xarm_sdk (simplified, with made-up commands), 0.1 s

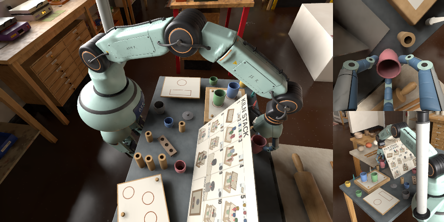R 638 -150 69, 0 0 -100, 99 16 0, 52, tips 0 -33 147, 29 17 146, -30 17 147. Base. Camera 386 -554 705, -18 62 -76, 98 18 -9
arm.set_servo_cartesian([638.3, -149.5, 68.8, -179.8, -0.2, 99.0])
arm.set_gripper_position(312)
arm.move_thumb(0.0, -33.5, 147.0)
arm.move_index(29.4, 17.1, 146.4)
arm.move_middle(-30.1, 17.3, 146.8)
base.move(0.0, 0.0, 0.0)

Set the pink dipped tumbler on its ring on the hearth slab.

arm.set_servo_cartesian([638.4, -149.5, 69.2, -179.8, -0.2, 99.0])
arm.set_gripper_position(212)
arm.move_thumb(0.0, -22.9, 143.9)
arm.move_index(19.7, 11.5, 143.5)
arm.move_middle(-19.1, 10.9, 143.3)
base.move(-0.2, 0.0, 0.0)
